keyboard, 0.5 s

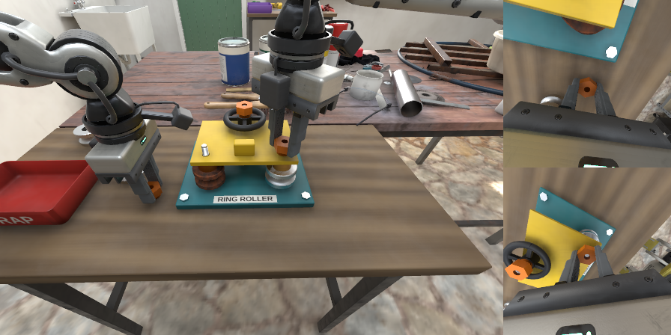R 53 198 270, 0 100 0, 66 0 -75, 29. L -181 282 245, 0 100 0, 0 0 -100, 29. Base. Head 0 43. Camera 1100, 0 68 73, 100 0 0

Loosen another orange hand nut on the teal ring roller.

R> q58 x29 L> x29
